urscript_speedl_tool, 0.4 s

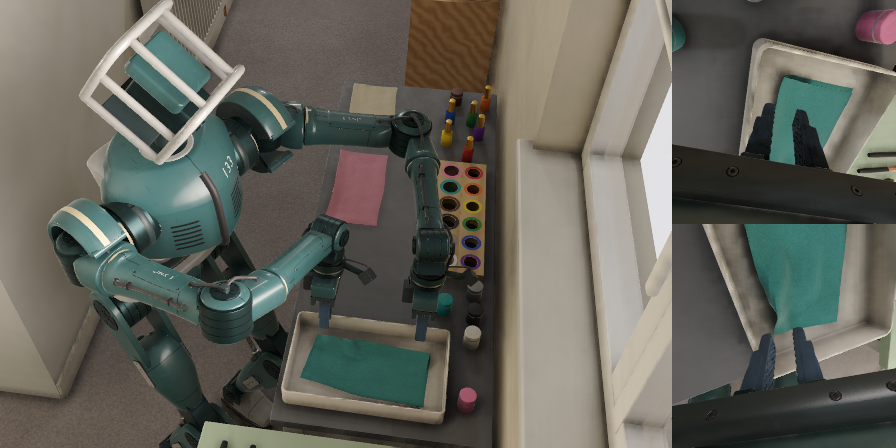R -21 1319 919, -4 96 -27, -15 -28 -95, 20. L 173 1321 891, -4 96 -26, -14 -27 -95, 20. Base. Camera 1399, 0 75 67, 100 0 0

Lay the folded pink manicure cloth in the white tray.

speedl(in_tool([-0.019, 0.064, -0.073, 0.50, 0.02, -0.13]), a=5) # right
rq_move(209) # right
speedl(in_tool([-0.020, 0.042, -0.080, 0.49, 0.00, -0.12]), a=5) # left
rq_move(208) # left
set_base([0.000, 0.000, 0.000])
